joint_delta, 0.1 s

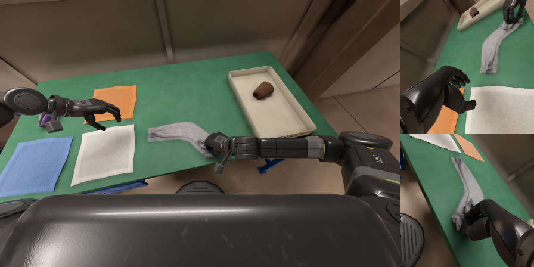R joints 51 45 -92 132 20 -61 53, 288 -53 834, 1 2 -100, 71 70 2, 0, tips 16 44 120, 21 58 124, 4 60 124, -12 58 122, -28 61 110. L joints 26 94 -41 115 107 -42 -34, 361 365 952, 0 -1 -100, -69 72 -1, 46, tips 15 -16 124, 21 -77 125, 4 -77 125, -13 -78 122, -28 -80 109. Torso joints 333. Base. Head 0 60. Camera 63 2 1406, 48 0 -88, 0 -100 0

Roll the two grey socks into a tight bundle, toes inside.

R500495500491502501498499t503519491i500486494m500494498r500499500l500497500 L500499500500500499500499t500499500i500500500m500500500r500500500l500500500 B500500500
